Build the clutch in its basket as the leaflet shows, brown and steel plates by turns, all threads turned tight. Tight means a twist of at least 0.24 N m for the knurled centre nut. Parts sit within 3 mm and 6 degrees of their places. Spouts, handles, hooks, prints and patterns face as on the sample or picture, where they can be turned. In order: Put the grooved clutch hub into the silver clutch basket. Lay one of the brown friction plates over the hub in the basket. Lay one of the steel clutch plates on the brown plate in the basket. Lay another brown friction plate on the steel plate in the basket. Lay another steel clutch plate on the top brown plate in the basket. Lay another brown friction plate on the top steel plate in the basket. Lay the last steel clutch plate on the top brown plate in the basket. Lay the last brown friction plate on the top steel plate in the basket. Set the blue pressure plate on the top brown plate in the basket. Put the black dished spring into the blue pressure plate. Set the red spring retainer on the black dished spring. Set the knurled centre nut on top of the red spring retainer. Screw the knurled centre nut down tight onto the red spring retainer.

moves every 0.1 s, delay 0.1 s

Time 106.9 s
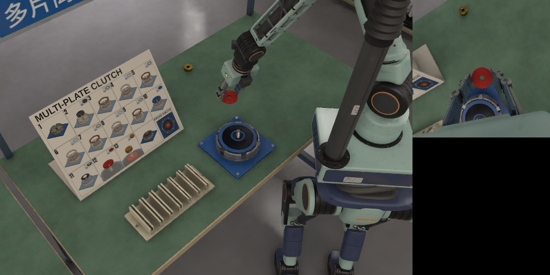C551 R519752503484594531589500546056e584619474

R511494447499503499500
R511496450500503499500
R510498454500503500500e503497490
R507501465499502500500
R505503476e497501501
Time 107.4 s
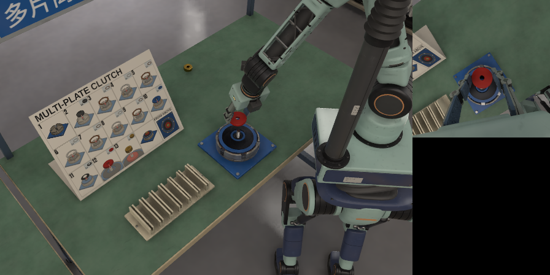C551 R524750476486594532591500541056e587614462

R502505487499501499500
R501505495
hold
R500501499
hold
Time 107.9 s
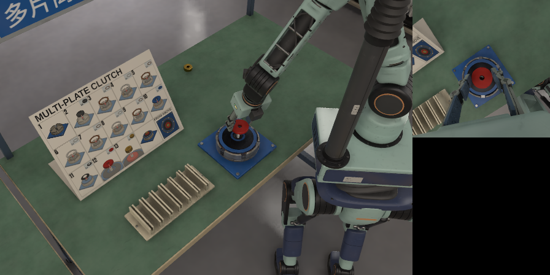C551 R525752471487594531592500540056e585615462

hold
R498504499500500501500
R497509497500500502500
R498512498
R500512499
R500512500
